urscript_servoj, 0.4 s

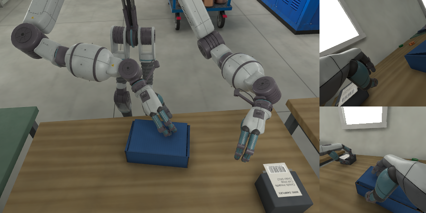R joints 67 17 -90 97 6 -46 105, 622 279 903, 7 59 -81, 97 15 20, 73, tips 21 12 153, 30 104 155, 5 107 154. L joints 22 30 17 80 79 -49 -55, 740 531 901, 52 -22 -83, -79 25 -56, 25, tips 22 -36 153, 30 -81 155, 6 -81 154. Torso joints 553. Base. Camera 1181 303 1542, -71 -8 -70, -10 99 -1
servoj([1.1635, 0.2916, -1.5639, 1.6957, 0.1130, -0.8103, 1.8243]) # right
rq_move(99) # right
set_thumb([0.021, 0.012, 0.153]) # right
set_index([0.030, 0.104, 0.155]) # right
set_middle([0.005, 0.107, 0.154]) # right
servoj([0.3844, 0.5235, 0.3017, 1.3892, 1.3735, -0.8597, -0.9579]) # left
rq_move(202) # left
set_thumb([0.022, -0.036, 0.153]) # left
set_index([0.030, -0.081, 0.155]) # left
set_middle([0.006, -0.081, 0.154]) # left
set_torso([0.553])
set_base([0.000, 0.000, 0.0000])

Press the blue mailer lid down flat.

servoj([1.1629, 0.2891, -1.5669, 1.6868, 0.1464, -0.8067, 1.8172]) # right
rq_move(101) # right
set_thumb([0.022, 0.013, 0.153]) # right
set_middle([0.006, 0.104, 0.154]) # right
servoj([0.3077, 0.4315, 0.4264, 1.4522, 1.3226, -0.6191, -0.9846]) # left
rq_move(203) # left
set_thumb([0.021, -0.036, 0.153]) # left
set_index([0.030, -0.080, 0.154]) # left
set_middle([0.006, -0.080, 0.154]) # left
